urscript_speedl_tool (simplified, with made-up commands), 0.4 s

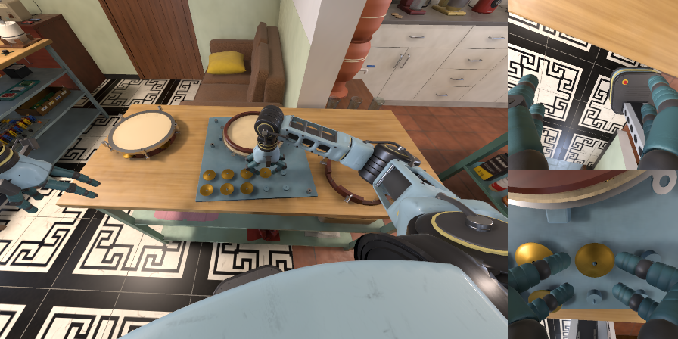R 40 514 361, 0 100 0, 100 0 6, 39, tips 19 -28 112, 19 28 112, -19 28 112, -19 -28 112. L -491 397 199, 0 100 0, 95 0 30, 112, tips 19 66 131, 19 -66 131, -19 -66 131, -19 66 131. Base. Head -18 54. Camera 549, 0 82 58, 100 0 0

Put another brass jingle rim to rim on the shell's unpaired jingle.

right: speedl(in_tool([0.002, 0.006, 0.045, 0.00, 0.00, 0.00]), a=5)
right: rq_move(164)
right: set_thumb([0.000, 0.000, 0.000])
right: set_index([0.000, 0.000, 0.000])
right: set_middle([0.000, 0.000, 0.000])
right: set_ring([0.000, 0.000, 0.000])
left: speedl(in_tool([0.000, 0.000, 0.000, 0.00, 0.00, 0.00]), a=5)
left: rq_move(0)
left: set_thumb([0.000, 0.000, 0.000])
left: set_index([0.000, 0.000, 0.000])
left: set_middle([0.000, 0.000, 0.000])
left: set_ring([0.000, 0.000, 0.000])
set_base([0.000, 0.000, 0.000])
set_head([0.00, 0.00])
